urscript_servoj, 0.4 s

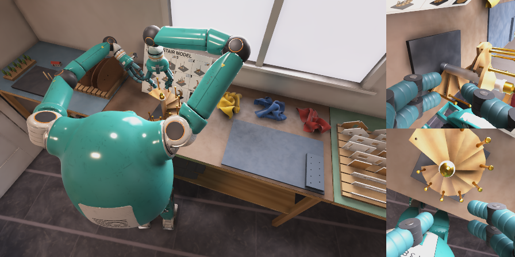R joints 131 68 -88 122 124 -84 158, 325 -120 336, 1 1 -100, 18 -98 -1, 35, tips 0 -27 145, 12 26 146, -12 25 146. L joints 81 36 -53 56 -58 92 -84, 512 28 201, -39 -66 -64, -32 -55 77, 20, tips 0 20 146, 12 -18 146, -12 -18 146. Torso joints 478. Base. Camera -369 -296 992, 57 3 -82, 5 -100 0
servoj([2.2788, 1.1816, -1.5307, 2.1274, 2.1710, -1.4639, 2.7514]) # right
rq_move(184) # right
set_thumb([0.000, -0.027, 0.145]) # right
set_index([0.012, 0.026, 0.146]) # right
set_middle([-0.012, 0.025, 0.146]) # right
servoj([1.4203, 0.6207, -0.9185, 0.9808, -1.0060, 1.5994, -1.4591]) # left
rq_move(214) # left
set_thumb([0.000, 0.020, 0.146]) # left
set_index([0.012, -0.018, 0.146]) # left
set_middle([-0.012, -0.018, 0.146]) # left
set_torso([0.478])
set_base([0.000, 0.000, 0.0000])

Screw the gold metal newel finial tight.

servoj([2.2933, 1.2018, -1.5175, 2.1485, 2.1951, -1.4784, 2.7616]) # right
rq_move(183) # right
servoj([1.4368, 0.6166, -0.9178, 0.9451, -1.0049, 1.6204, -1.4730]) # left
set_base([0.000, 0.000, 0.0001])
